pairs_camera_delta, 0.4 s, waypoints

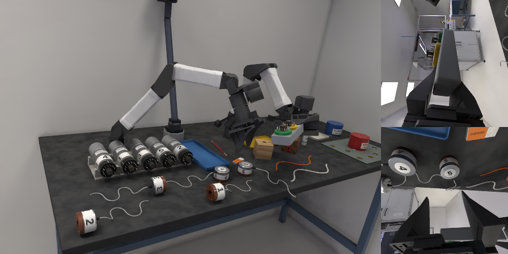R 202 72 1131, 34 94 -2, 58 -19 79, 75. L 386 11 1106, -29 28 -92, 9 96 26, 34. Camera 541, 10 -94 -33

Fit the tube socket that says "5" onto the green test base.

R: position x=+16 y=+59 z=+25 rotation rx=+1.6 ry=+3.3 rz=+1.0 | L: position x=+0 y=+0 z=+0 grip=-10
